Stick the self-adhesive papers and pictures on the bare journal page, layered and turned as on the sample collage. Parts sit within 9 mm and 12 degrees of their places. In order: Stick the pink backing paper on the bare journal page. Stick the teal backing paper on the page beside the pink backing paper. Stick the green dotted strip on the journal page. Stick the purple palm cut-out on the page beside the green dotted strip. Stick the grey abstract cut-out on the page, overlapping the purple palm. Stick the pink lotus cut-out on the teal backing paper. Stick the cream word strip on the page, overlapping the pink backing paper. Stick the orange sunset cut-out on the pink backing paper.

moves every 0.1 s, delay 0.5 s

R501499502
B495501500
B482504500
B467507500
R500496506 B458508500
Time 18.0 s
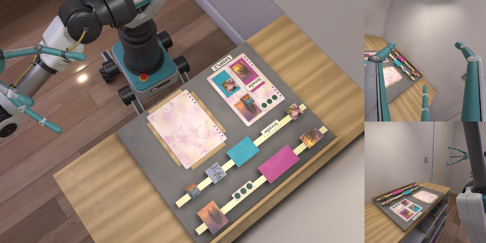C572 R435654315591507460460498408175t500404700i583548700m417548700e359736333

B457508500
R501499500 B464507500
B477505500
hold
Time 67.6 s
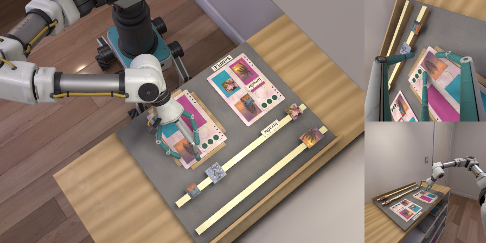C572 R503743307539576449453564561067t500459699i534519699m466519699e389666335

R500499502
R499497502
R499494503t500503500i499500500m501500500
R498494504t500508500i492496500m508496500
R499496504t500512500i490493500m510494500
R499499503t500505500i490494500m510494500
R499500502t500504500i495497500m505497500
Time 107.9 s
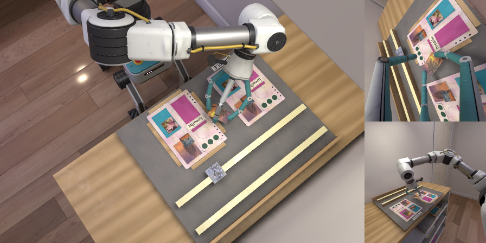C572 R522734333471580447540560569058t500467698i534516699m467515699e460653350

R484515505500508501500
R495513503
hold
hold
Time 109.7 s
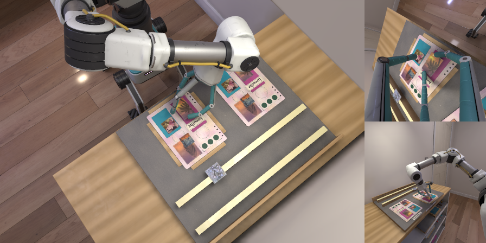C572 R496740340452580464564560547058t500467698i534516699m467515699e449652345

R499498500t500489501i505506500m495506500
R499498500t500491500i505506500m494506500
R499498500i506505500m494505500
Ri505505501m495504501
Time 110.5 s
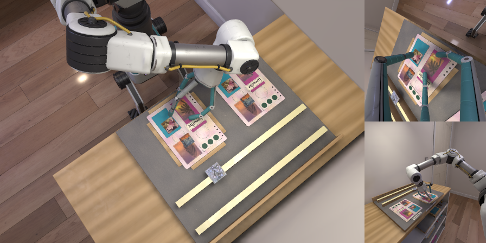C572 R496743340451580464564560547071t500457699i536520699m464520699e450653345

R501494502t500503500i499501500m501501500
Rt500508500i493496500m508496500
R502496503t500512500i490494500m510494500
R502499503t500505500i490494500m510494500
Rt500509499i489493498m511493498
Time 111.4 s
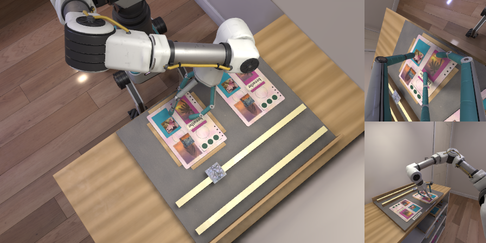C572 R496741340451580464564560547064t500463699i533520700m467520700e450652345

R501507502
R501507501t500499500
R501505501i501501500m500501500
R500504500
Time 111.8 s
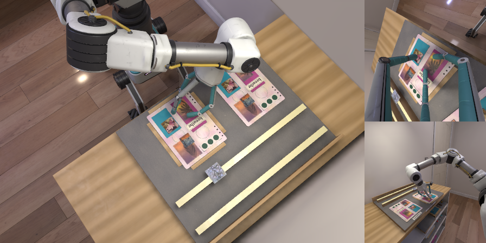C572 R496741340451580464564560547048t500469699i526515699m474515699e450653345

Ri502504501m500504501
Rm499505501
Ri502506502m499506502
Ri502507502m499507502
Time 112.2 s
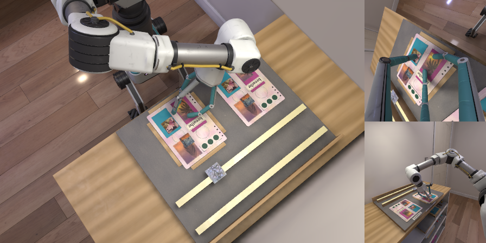C572 R497743341451580464564560547049t500468700i527514699m472514699e451654345

Rm499508502
R499501500i502508502
R499491501500499500500i502508502m499509502
R498479502500497500500t500498500i504510502m497510501
R496465506500491500500t500492500i510511501m491512501
R493454510499484500500t500487500i512505499m488505499
R491451513499479501500t500485500i512503499m487502499
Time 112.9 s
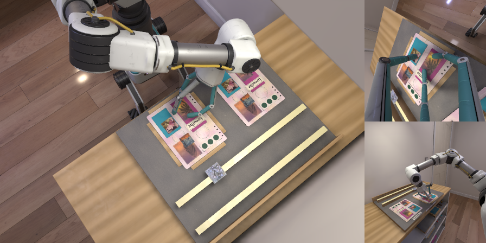C572 R497743341452580464565560547049t500468700i527513699m473513699e451654345

R491451513499477501500i507500499e471473512
R491452513500477501500e469475512
R491454512500478501500m499500500
R492462511500482500500
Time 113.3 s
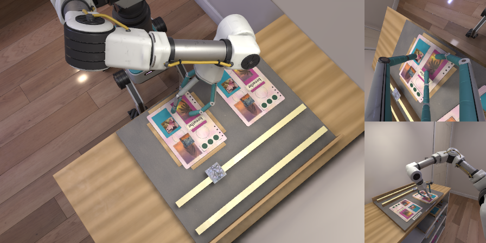C572 R496738341453580463563560550062t500465700i531523701m469523700e448651346

R494473508500487500500
R497484505500493500500
R499493503500497501500
hold
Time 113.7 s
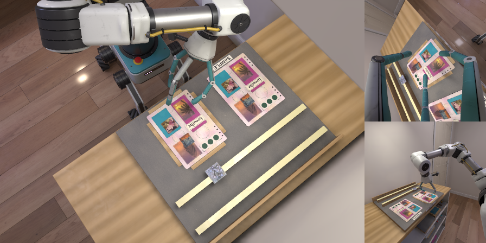C572 R494720344465580451547561564087t500451700i543525700m457525699e438640351

R501499501
hold
hold
hold
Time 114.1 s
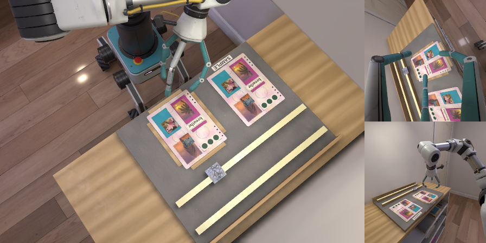C572 R492710346475580445534560572087t500450700i543525700m457525699e430636353

hold
R501499502
hold
hold
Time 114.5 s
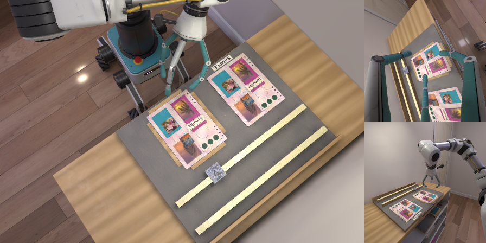C572 R492709346474580445534561572087t500450700i543525700m457525699e430636353

R501499501
hold
hold
hold
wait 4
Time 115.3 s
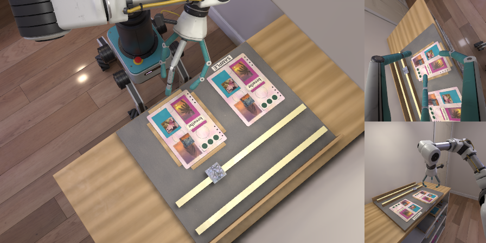C572 R492709346474580445534561572087t500450700i543525700m457525699e430636353

hold
hold
hold
hold
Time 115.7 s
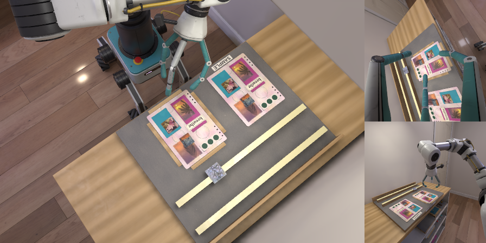C572 R493709346474580445534561572087t500450700i543525700m457525699e430636353

hold
hold
hold
hold
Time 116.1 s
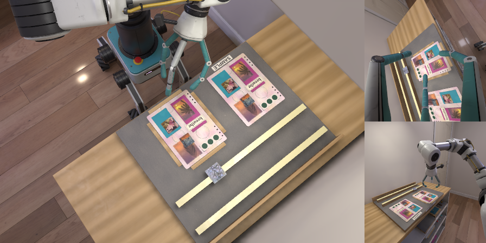C572 R493709346474580445534561572087t500450700i543525700m457525699e430636353

done
